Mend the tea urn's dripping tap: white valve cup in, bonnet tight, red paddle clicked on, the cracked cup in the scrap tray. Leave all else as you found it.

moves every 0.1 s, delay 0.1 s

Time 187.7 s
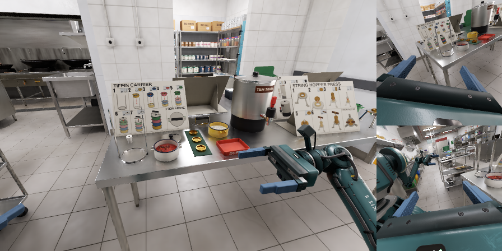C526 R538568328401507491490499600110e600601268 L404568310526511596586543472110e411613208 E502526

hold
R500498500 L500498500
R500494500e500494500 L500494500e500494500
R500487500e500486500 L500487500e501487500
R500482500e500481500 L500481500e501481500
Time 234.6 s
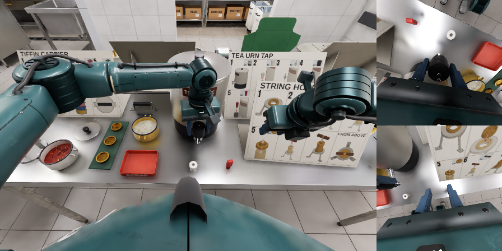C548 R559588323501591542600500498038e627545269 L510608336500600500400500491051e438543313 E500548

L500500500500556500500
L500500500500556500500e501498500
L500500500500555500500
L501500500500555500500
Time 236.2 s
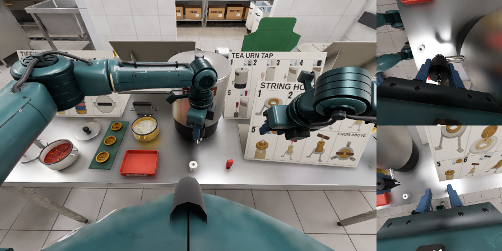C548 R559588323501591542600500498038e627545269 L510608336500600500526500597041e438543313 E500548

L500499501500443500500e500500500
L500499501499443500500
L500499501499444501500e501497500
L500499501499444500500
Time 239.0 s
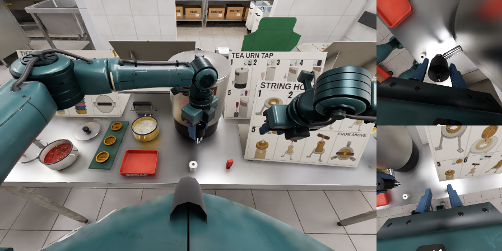C548 R559588324501591542600500498038e627545270 L511608336500600500575500566051e439542313 E500548

L500500500500454500500
L501500500500446500500
L501500500499444500500e500499500
L501500501499444500500
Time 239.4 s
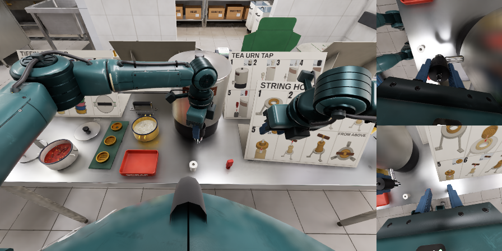C548 R559588324501591542600500498038e627545270 L510608336500600500526500597040e438543313 E500548

L501500501499444500490
L501500501499444500500
L501500502499444500500e501498500
L501500502499444500500
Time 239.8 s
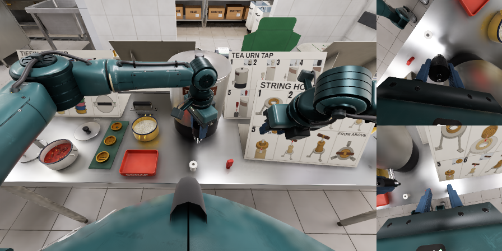C548 R559587324501591542600500498038e627545270 L510608336500600501444499583040e438543313 E500548

L501500502499444500500
L500500502499444500500
L500500502499444500500e501501500
L500500502499444500500
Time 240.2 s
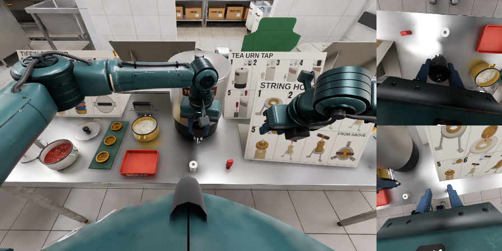C548 R559588324501591542600500498038e627545270 L511608336500600501401500512040e438543313 E500548

L500500502499447499500
L499500502499467499500
L499500502499489499500e499499500
hold
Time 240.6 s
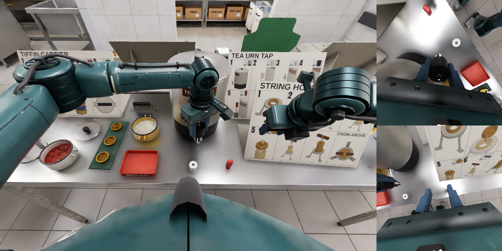C548 R559588324501591542600500498038e627545270 L511608336499600501415500447040e438544313 E500548

hold
L500500500500500500500
hold
hold
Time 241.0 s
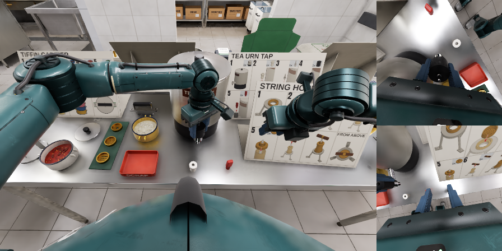C548 R559589324501591542600500498038e627545270 L511608336499600501418500443040e439544313 E500548

hold
L499500501499503500510
L499501502499509499500
L499501502499528499500
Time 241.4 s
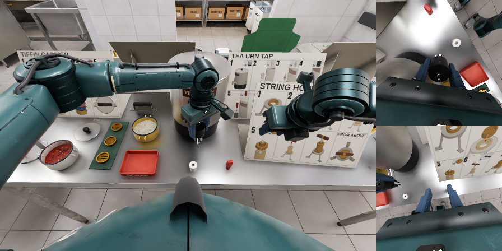C548 R559589324501591542600500498038e627545270 L511608336499600501417500445044e439544313 E500548

L499500500500547500500
L500500500500554500500e500496500
L500500500500555500500
L501500500500556500500
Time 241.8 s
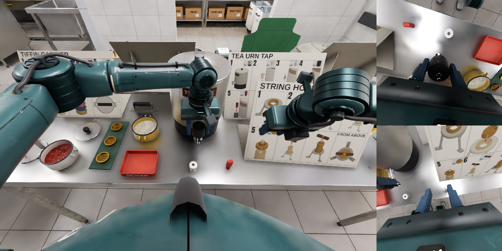C548 R559588324501591542600500498038e627545270 L510608336500600500401500512050e438544313 E500548

L501500500500556499500
L500500500500556499500e499497500
L499500500501556500500
L500499500501556500500
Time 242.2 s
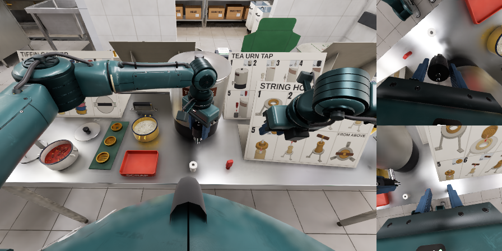C548 R559588324501591542600500498038e627545269 L510608336500600500445500583050e438544313 E500548

L500500500500555500500
L500500500500555500500e500497500
L500500500500556500500
L501499500500556499500
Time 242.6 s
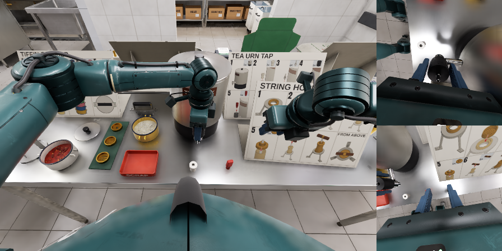C548 R559588324501591542600500498038e627545269 L510608336500600500527500596050e438543313 E500548

L500500500500551499483
L500500500501529500500
L500500500501502500500e500496500
L501500500500474500500e500495500
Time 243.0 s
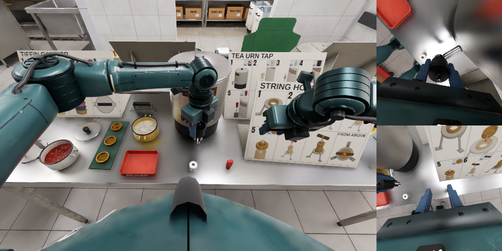C548 R559588324501591542600500498038e627545270 L510608336500600500575500567042e438544313 E500548

L501500500500453500500
L501500500500445500500
L501500500500444500490
L501500501499444500500e501501500
